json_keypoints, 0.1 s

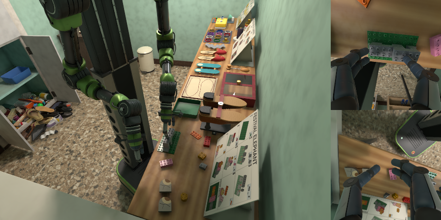R 322 -248 143, 0 0 -100, -77 64 0, 24, tips 0 -21 145, 12 20 146, -12 20 147. L 282 -7 83, 4 4 -100, 44 -90 -1, 76, tips 0 48 146, 12 -45 147, -12 -45 147. Base. Camera 803 -516 869, -54 52 -66, 74 67 -8
{"right": {"points": [322.5, -247.9, 263.2, 339.4, -262.5, 143.2, 305.4, -233.9, 143.1], "thumb": [0.0, -21.4, 145.1], "index": [11.5, 20.1, 146.3], "middle": [-11.5, 20.2, 146.7]}, "left": {"points": [277.0, -11.2, 203.0, 303.1, -49.7, 82.5, 260.9, 36.2, 83.9], "thumb": [0.0, 48.2, 146.2], "index": [11.5, -44.6, 146.6], "middle": [-11.5, -44.6, 146.6]}, "base": [0.0, 0.0, 0.000]}

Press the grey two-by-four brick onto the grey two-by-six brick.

{"right": {"points": [322.4, -247.9, 263.0, 339.5, -262.6, 143.1, 305.2, -233.8, 143.0], "thumb": [0.0, -21.2, 145.2], "index": [11.5, 19.3, 146.2], "middle": [-11.5, 20.5, 146.8]}, "left": {"points": [277.2, -11.5, 203.3, 302.6, -48.5, 82.7, 261.6, 34.9, 84.3], "thumb": [0.0, 45.4, 145.2], "index": [11.5, -44.7, 146.6], "middle": [-11.5, -44.7, 146.6]}, "base": [-0.1, 0.0, 0.000]}
